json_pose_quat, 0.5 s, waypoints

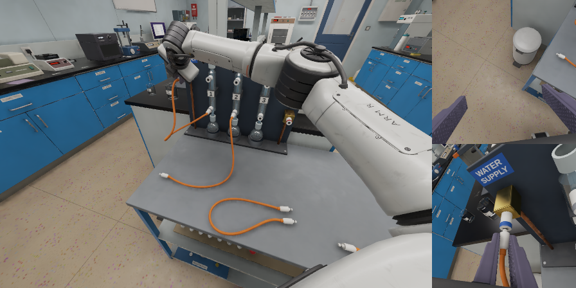R 803 -131 323, 83 -9 -55, -49 -59 -64, 15. L 416 301 363, 42 0 -91, 0 -100 0, 128. Base. Head -22 39. Camera 148 -31 501, 72 -29 -63, -37 -93 0
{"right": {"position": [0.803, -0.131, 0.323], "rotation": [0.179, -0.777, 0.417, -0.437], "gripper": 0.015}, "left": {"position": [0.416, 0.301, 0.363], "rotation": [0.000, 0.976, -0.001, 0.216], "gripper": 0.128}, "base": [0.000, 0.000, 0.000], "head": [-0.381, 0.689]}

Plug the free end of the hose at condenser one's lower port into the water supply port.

{"right": {"position": [0.815, -0.142, 0.323], "rotation": [0.176, -0.774, 0.418, -0.442], "gripper": 0.000}, "left": {"position": [0.416, 0.300, 0.362], "rotation": [0.000, 0.977, -0.001, 0.215]}}
